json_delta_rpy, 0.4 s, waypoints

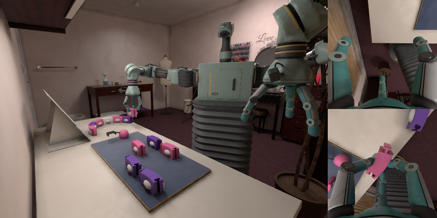R 159 -534 129, 4 -2 -100, -88 47 -5, 28, tips 0 -29 147, 16 10 144, -15 10 144. L 546 144 232, 0 0 -100, 0 -100 0, 142, tips 0 82 147, 71 -41 147, -71 -41 147. Base. Camera 1026 6 356, -91 -35 -22, -35 94 -2

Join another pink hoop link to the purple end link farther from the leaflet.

{"right": {"position": {"x": -82.0, "y": -42.3, "z": -24.4}, "rotation": {"roll": -0.4, "pitch": -0.1, "yaw": 0.0}, "grip": 0.09, "thumb": {"thumb_x": 0.0, "thumb_y": 20.0, "thumb_z": -9.0}, "index": {"index_x": 0.0, "index_y": -11.0, "index_z": -3.0}, "middle": {"middle_x": 0.2, "middle_y": -11.4, "middle_z": -3.0}}, "left": {"position": {"x": 0.0, "y": 0.0, "z": 0.2}, "rotation": {"roll": 0.0, "pitch": -0.1, "yaw": 0.0}}}
